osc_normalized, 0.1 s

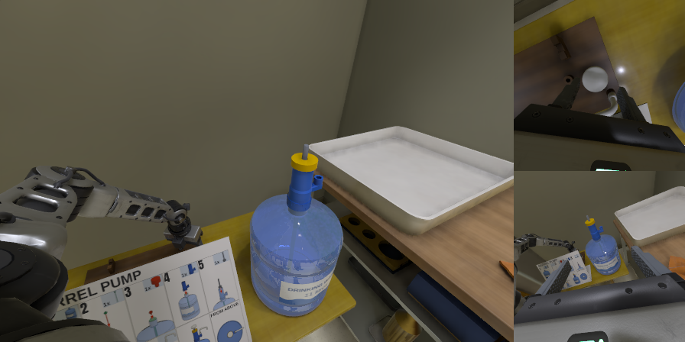R 322 -217 1153, 52 79 -33, 81 -58 -11, 110. L 375 523 629, 15 6 -99, 40 -92 0, 67. Base. Head 34 32. Camera 114 51 1265, 70 48 -53, 57 -82 0

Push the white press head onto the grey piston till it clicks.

[0.000, 0.000, 0.000, 0.000, 0.000, 0.000, -1.00, -0.004, 0.014, -0.027, -0.004, 0.006, 0.003, -0.23, 0.000, 0.000, 0.000, 0.000, 0.000]
